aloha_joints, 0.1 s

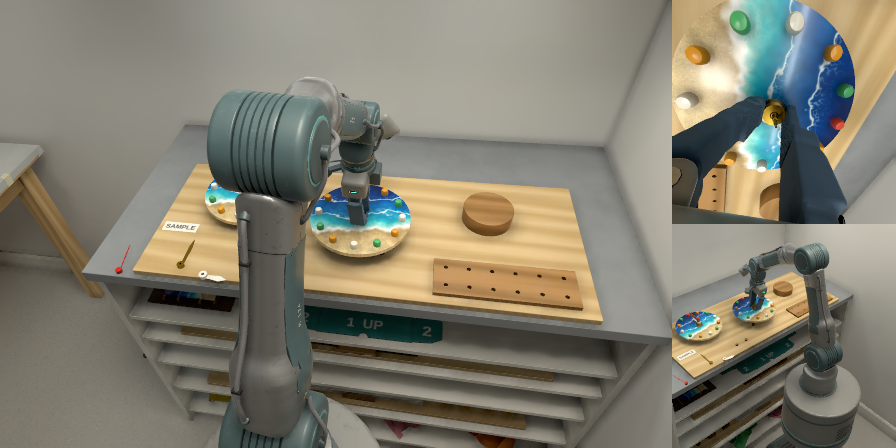R joints 4 15 110 1 46 86, 542 -30 82, 15 0 -99, 99 -1 15, 25. Torso joints 49. Base. Camera -201 -171 789, 68 19 -71, 21 -98 -5
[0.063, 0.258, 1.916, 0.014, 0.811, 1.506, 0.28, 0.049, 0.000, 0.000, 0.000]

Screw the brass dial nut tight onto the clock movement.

[0.031, 0.266, 1.901, -0.104, 0.835, 2.100, 0.23, 0.049, 0.000, 0.000, 0.000]
